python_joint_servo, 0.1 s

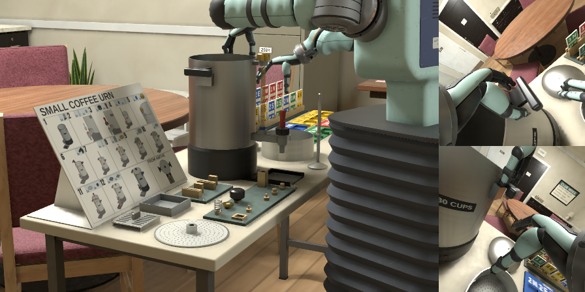R joints 56 49 -60 107 51 -52 74, 529 -63 230, 13 33 -93, 90 35 25, 81, tips 13 -10 103, 18 89 104, 3 90 105. L joints 85 30 -66 86 86 -116 131, 566 32 318, 2 -4 -100, -93 -38 -1, 52, tips 12 -7 104, 20 -71 106, 5 -72 106. Torso joints 307. Base. Camera -904 1415 548, 73 -64 -24, -66 -75 0
right.servo_j([0.984, 0.863, -1.043, 1.860, 0.887, -0.905, 1.288])
right.gripper.move(0.081)
right.move_thumb(0.013, -0.010, 0.103)
right.move_index(0.018, 0.089, 0.104)
right.move_middle(0.003, 0.090, 0.105)
left.servo_j([1.485, 0.521, -1.148, 1.504, 1.504, -2.026, 2.279])
left.gripper.move(0.052)
left.move_thumb(0.012, -0.007, 0.104)
left.move_index(0.020, -0.071, 0.106)
left.move_middle(0.005, -0.072, 0.106)
torso.move(0.307)
base.move(0.000, 0.000, 0.000)

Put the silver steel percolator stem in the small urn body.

right.servo_j([0.984, 0.863, -1.042, 1.861, 0.886, -0.907, 1.290])
left.servo_j([1.511, 0.570, -1.116, 1.571, 1.563, -2.049, 2.237])
left.gripper.move(0.048)
left.move_thumb(0.013, -0.010, 0.105)
left.move_index(0.020, -0.069, 0.106)
left.move_middle(0.005, -0.069, 0.105)
